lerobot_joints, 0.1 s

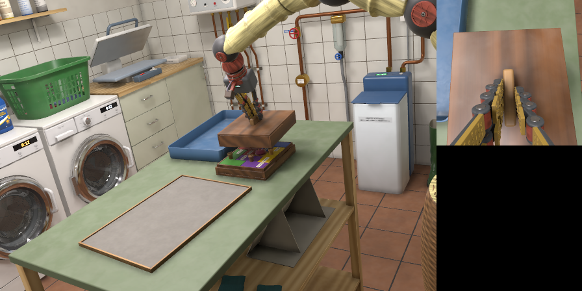R joints 2 41 18 57 -29 59 88, 816 -145 170, 11 -43 -90, -97 -25 1, 16. Torso joints 242. Camera -151 946 629, 69 -64 -35, -72 -68 -17
{"j1.pos": 2.1, "j2.pos": 40.9, "j3.pos": 18.4, "j4.pos": 57.0, "j5.pos": -29.5, "j6.pos": 59.1, "j7.pos": 87.5, "grip.pos": 12, "t1.pos": 242.1}

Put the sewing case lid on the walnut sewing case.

{"j1.pos": 0.1, "j2.pos": 42.9, "j3.pos": 18.2, "j4.pos": 55.5, "j5.pos": -29.5, "j6.pos": 61.9, "j7.pos": 93.5, "grip.pos": 0, "t1.pos": 242.2}
